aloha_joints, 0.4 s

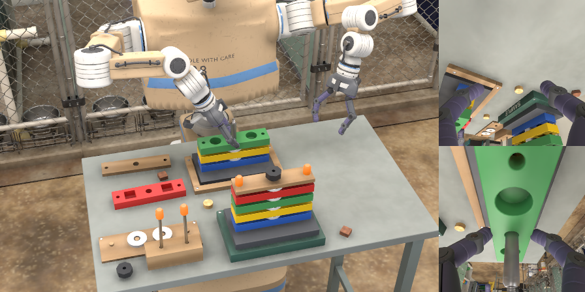R joints 111 20 -94 117 -54 12 15, 318 0 976, -1 49 -87, -100 -1 0, 45, tips 0 -32 145, 0 30 146. L joints 133 65 -109 133 -68 19 18, 346 274 995, 23 -33 -91, 82 58 0, 70, tips 0 43 146, 0 -43 147. Torso joints 447. Base. Camera 1748 -357 2168, -75 17 -64, 22 97 -1
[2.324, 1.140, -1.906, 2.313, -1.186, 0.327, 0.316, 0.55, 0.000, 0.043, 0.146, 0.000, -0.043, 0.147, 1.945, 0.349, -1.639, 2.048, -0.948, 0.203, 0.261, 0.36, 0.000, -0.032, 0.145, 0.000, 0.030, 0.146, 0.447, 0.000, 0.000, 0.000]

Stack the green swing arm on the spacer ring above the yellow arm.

[2.325, 1.141, -1.905, 2.314, -1.186, 0.327, 0.317, 0.55, 0.000, 0.043, 0.146, 0.000, -0.043, 0.147, 1.966, 0.350, -1.623, 2.043, -0.958, 0.230, 0.271, 0.51, 0.000, -0.042, 0.145, 0.000, 0.041, 0.146, 0.447, 0.000, 0.000, 0.000]
